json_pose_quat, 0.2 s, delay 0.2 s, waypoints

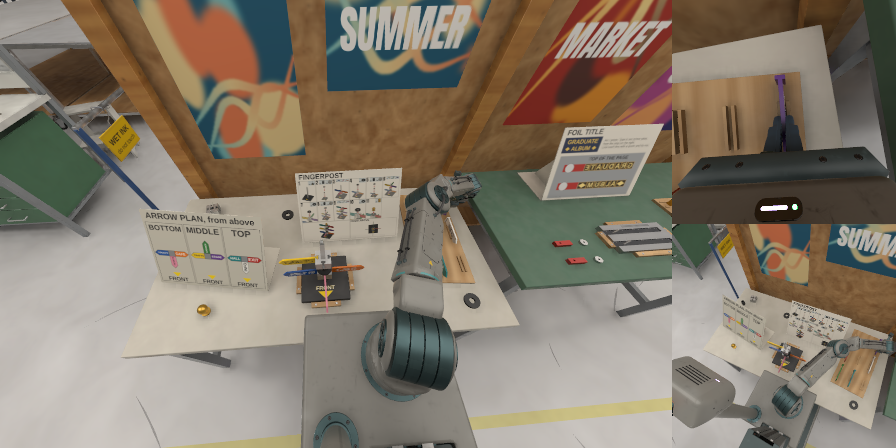R 700 -408 33, 40 -3 -92, -7 -100 0, 5. Base. Camera -2 146 833, 60 -3 -80, -6 -100 0
{"arm": {"position": [0.700, -0.408, 0.033], "rotation": [0.007, 0.978, -0.035, 0.204], "gripper": 0.005}, "base": [0.000, 0.000, 0.000]}

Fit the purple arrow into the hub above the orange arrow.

{"arm": {"position": [0.667, -0.416, 0.101], "rotation": [0.007, 0.978, -0.033, 0.206], "gripper": 0.000}}
